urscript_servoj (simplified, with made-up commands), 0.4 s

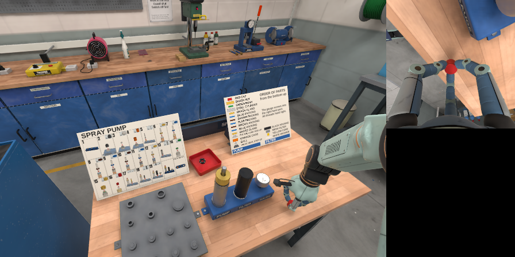R joints 20 23 111 6 35 12, 409 -156 37, 1 0 -100, 80 -60 1, 18, tips 0 -16 145, 15 9 146, -15 8 146. Torso joints 200. Base. Camera 63 212 669, 78 2 -62, 3 -100 0
servoj([0.3470, 0.4083, 1.9348, 0.1089, 0.6187, 0.2117])
rq_move(222)
set_thumb([0.000, -0.016, 0.145])
set_index([0.015, 0.009, 0.146])
set_middle([-0.015, 0.008, 0.146])
set_torso([0.200])
set_base([0.000, 0.000, 0.0000])

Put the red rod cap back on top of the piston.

servoj([0.3301, 0.2537, 1.8970, 0.0809, 0.8146, 0.0486])
rq_move(211)
set_thumb([0.000, 0.012, 0.127])
set_index([-0.021, -0.012, 0.115])
set_middle([0.021, -0.012, 0.115])
set_base([0.000, 0.000, -0.0004])
